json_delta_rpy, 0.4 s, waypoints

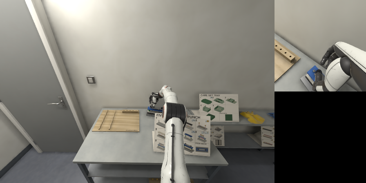R 815 -256 133, 2 25 -97, 100 -9 0, 18, tips 24 39 155, 24 94 156, 9 62 106, -14 57 94, -30 55 85. Base. Camera 31 130 756, 85 -24 -46, -27 -96 0

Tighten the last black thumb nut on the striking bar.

{"arm": {"position": {"x": -0.8, "y": -4.4, "z": -12.5}, "rotation": {"roll": 0.6, "pitch": -0.1, "yaw": 5.8}, "thumb": {"thumb_x": -0.1, "thumb_y": 0.1, "thumb_z": 0.0}, "index": {"index_x": 0.0, "index_y": 0.0, "index_z": -0.1}, "middle": {"middle_x": -0.1, "middle_y": 0.7, "middle_z": 0.3}, "ring": {"ring_x": 0.0, "ring_y": -0.2, "ring_z": 0.5}, "little": {"little_x": 0.9, "little_y": 0.1, "little_z": 0.1}}, "base": {"forward": 0.0, "left": 0.2, "turn_left": 0.0}}
